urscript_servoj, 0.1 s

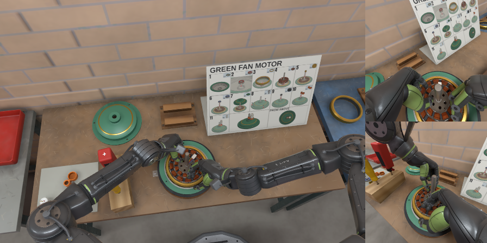R joints 76 22 -108 114 24 -47 118, 379 103 867, -19 54 -82, 97 25 -6, 25, tips 15 27 124, 24 67 125, 7 67 125, -10 40 66, -21 39 59. L joints 78 52 -99 103 75 -38 48, 481 134 868, -24 -36 -90, -95 28 15, 13, tips 15 -27 124, 15 -67 125, 7 -43 74, -10 -40 66, -21 -39 59. Torso joints 431. Base. Camera 139 171 1799, 45 -6 -89, -13 -99 0
servoj([1.3216, 0.3920, -1.8841, 1.9941, 0.4202, -0.8130, 2.0616]) # right
rq_move(189) # right
set_thumb([0.015, 0.027, 0.124]) # right
set_index([0.024, 0.067, 0.125]) # right
set_middle([0.007, 0.067, 0.125]) # right
set_ring([-0.010, 0.040, 0.066]) # right
set_little([-0.021, 0.039, 0.059]) # right
servoj([1.3584, 0.9063, -1.7290, 1.7923, 1.3132, -0.6580, 0.8442]) # left
rq_move(220) # left
set_thumb([0.015, -0.027, 0.124]) # left
set_index([0.015, -0.067, 0.125]) # left
set_middle([0.007, -0.043, 0.074]) # left
set_ring([-0.010, -0.040, 0.066]) # left
set_little([-0.021, -0.039, 0.059]) # left
set_torso([0.431])
set_base([0.000, 0.000, 0.0000])

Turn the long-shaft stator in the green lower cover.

servoj([1.3209, 0.3896, -1.8830, 1.9906, 0.4209, -0.8123, 2.0614]) # right
rq_move(188) # right
servoj([1.3576, 0.9025, -1.7281, 1.7876, 1.3136, -0.6583, 0.8438]) # left
rq_move(221) # left
set_middle([0.007, -0.044, 0.074]) # left
set_base([0.000, 0.000, -0.0002])
